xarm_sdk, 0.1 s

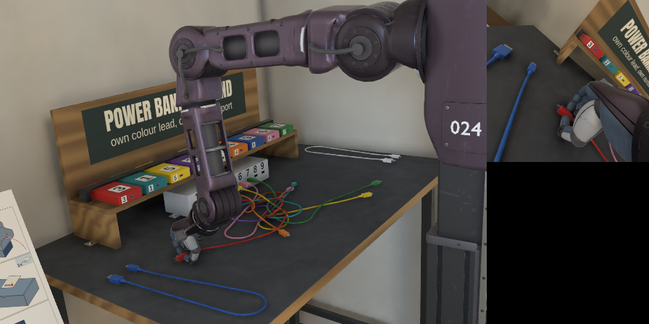R 72 -579 840, -6 -20 -98, -27 -94 21, 3, tips 14 28 90, 15 52 92, 5 36 62, -8 34 56, -18 33 51. Base. Camera 756 123 1322, -76 -59 -29, -59 80 -9
arm.set_servo_cartesian([72.3, -579.4, 839.6, 167.9, 0.0, -16.1])
arm.set_gripper_position(35)
arm.move_thumb(14.5, 28.1, 90.2)
arm.move_index(14.8, 51.7, 91.9)
arm.move_middle(4.8, 36.3, 62.1)
arm.move_ring(-8.4, 33.7, 55.9)
arm.move_little(-18.1, 32.8, 50.6)
base.move(0.0, 0.0, 0.0)

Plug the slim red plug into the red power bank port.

arm.set_servo_cartesian([72.0, -579.2, 838.8, 167.9, 0.0, -16.1])
arm.set_gripper_position(41)
arm.move_thumb(14.4, 28.4, 90.1)
arm.move_index(14.4, 51.7, 92.3)
arm.move_middle(4.7, 36.4, 62.3)
arm.move_ring(-8.4, 33.8, 56.0)
arm.move_little(-17.5, 32.9, 49.9)
base.move(-0.1, -0.1, 0.0)
